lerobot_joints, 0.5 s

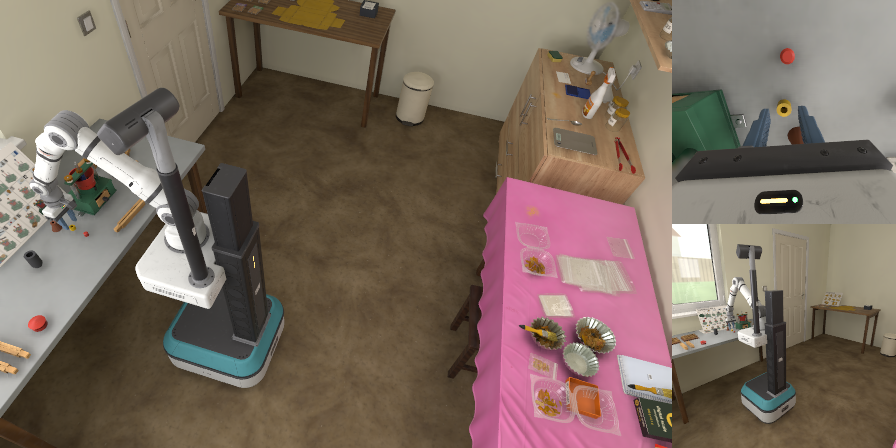R joints -3 44 105 0 32 4, 586 31 41, -1 0 -100, 1 100 0, 37. Torso joints 486. Base. Camera -667 831 1441, 12 -63 -77, -96 -27 7
{"j1.pos": -3.4, "j2.pos": 43.5, "j3.pos": 104.9, "j4.pos": -0.1, "j5.pos": 32.1, "j6.pos": 3.8, "grip.pos": 34, "t1.pos": 486.0, "forward.pos": 0.0, "left.pos": 0.0, "turn_left.pos": 0.0}

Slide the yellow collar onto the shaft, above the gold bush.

{"j1.pos": -3.4, "j2.pos": 45.8, "j3.pos": 104.7, "j4.pos": -0.1, "j5.pos": 30.0, "j6.pos": 3.9, "grip.pos": 34, "t1.pos": 486.0, "forward.pos": 0.1, "left.pos": 0.0, "turn_left.pos": 0.0}
